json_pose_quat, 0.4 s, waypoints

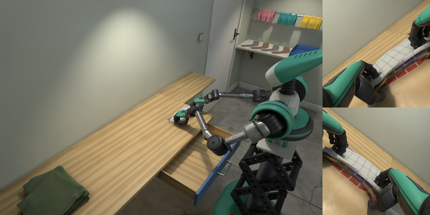R 599 -102 880, 14 10 -99, 99 7 14, 46, tips 15 13 125, 21 74 126, 4 74 125, -12 75 121, -28 76 109. L 611 79 880, 13 -9 -99, -98 10 -14, 46, tips 15 -12 125, 21 -74 125, 4 -74 125, -13 -75 122, -28 -78 109. Base. Camera -80 1282 1924, 49 -67 -56, -80 -60 1
{"right": {"position": [0.599, -0.102, 0.880], "rotation": [0.018, 0.676, 0.732, 0.082], "gripper": 0.046, "thumb": [0.015, 0.013, 0.125], "index": [0.021, 0.074, 0.126], "middle": [0.004, 0.074, 0.125], "ring": [-0.012, 0.075, 0.121], "little": [-0.028, 0.076, 0.109]}, "left": {"position": [0.611, 0.079, 0.880], "rotation": [0.019, -0.664, 0.743, -0.079], "gripper": 0.046, "thumb": [0.015, -0.012, 0.125], "index": [0.021, -0.074, 0.125], "middle": [0.004, -0.074, 0.125], "ring": [-0.013, -0.075, 0.122], "little": [-0.028, -0.078, 0.109]}, "base": [0.000, 0.000, 0.000]}

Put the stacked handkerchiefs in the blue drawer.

{"right": {"position": [0.606, -0.102, 0.877], "rotation": [0.020, 0.676, 0.732, 0.084], "gripper": 0.031, "thumb": [0.015, 0.020, 0.125], "index": [0.021, 0.065, 0.126], "middle": [0.004, 0.066, 0.125], "ring": [-0.012, 0.067, 0.121], "little": [-0.028, 0.068, 0.109]}, "left": {"position": [0.615, 0.079, 0.877], "rotation": [0.021, -0.665, 0.743, -0.081], "gripper": 0.032, "thumb": [0.015, -0.020, 0.125], "index": [0.021, -0.067, 0.125], "middle": [0.004, -0.066, 0.125], "ring": [-0.013, -0.067, 0.122], "little": [-0.028, -0.071, 0.109]}}
